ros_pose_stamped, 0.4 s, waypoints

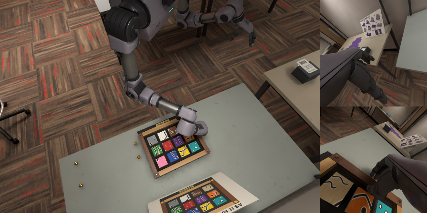R 405 -215 48, 0 0 -100, 57 83 0, 25, tips 15 26 124, 22 67 126, 5 66 125, -11 40 66, -27 38 59. L 410 340 276, 0 0 -100, -98 -18 0, 96, tips 15 12 123, 26 -105 124, 5 -106 125, -16 -106 122, -40 -102 103. Base. Camera 447 -632 1031, -28 41 -87, 87 50 -5
right_pose: {position: {x: 0.4053, y: -0.2154, z: 0.0483}, orientation: {x: 0.296, y: 0.955, z: -0.001, w: 0.001}}
right_gripper: {position: 0.0254}
right_thumb: {thumb_x: 0.0148, thumb_y: 0.0262, thumb_z: 0.1244}
right_index: {index_x: 0.0222, index_y: 0.0667, index_z: 0.1255}
right_middle: {middle_x: 0.0050, middle_y: 0.0664, middle_z: 0.1250}
right_ring: {ring_x: -0.0113, ring_y: 0.0397, ring_z: 0.0655}
right_little: {little_x: -0.0271, little_y: 0.0378, little_z: 0.0587}
left_pose: {position: {x: 0.4101, y: 0.3403, z: 0.2764}, orientation: {x: 0.767, y: -0.642, z: 0.000, w: 0.001}}
left_gripper: {position: 0.0960}
left_thumb: {thumb_x: 0.0150, thumb_y: 0.0120, thumb_z: 0.1231}
left_index: {index_x: 0.0259, index_y: -0.1055, index_z: 0.1244}
left_middle: {middle_x: 0.0050, middle_y: -0.1062, middle_z: 0.1253}
left_ring: {ring_x: -0.0161, ring_y: -0.1063, ring_z: 0.1217}
left_little: {little_x: -0.0397, little_y: -0.1020, little_z: 0.1032}
base: {forward: 0.0000, left: 0.0000, turn_left: 0.000}

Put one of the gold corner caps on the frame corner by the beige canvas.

right_pose: {position: {x: 0.3557, y: -0.2567, z: 0.0773}, orientation: {x: 0.168, y: 0.986, z: -0.003, w: 0.000}}
right_thumb: {thumb_x: 0.0150, thumb_y: 0.0263, thumb_z: 0.1244}
right_index: {index_x: 0.0220, index_y: 0.0668, index_z: 0.1255}
right_middle: {middle_x: 0.0050, middle_y: 0.0665, middle_z: 0.1250}
right_ring: {ring_x: -0.0115, ring_y: 0.0396, ring_z: 0.0657}
right_little: {little_x: -0.0271, little_y: 0.0377, little_z: 0.0595}
left_pose: {position: {x: 0.4099, y: 0.3399, z: 0.2763}, orientation: {x: 0.767, y: -0.642, z: 0.000, w: 0.001}}
left_index: {index_x: 0.0259, index_y: -0.1054, index_z: 0.1244}
base: {forward: 0.0001, left: 0.0002, turn_left: 0.000}
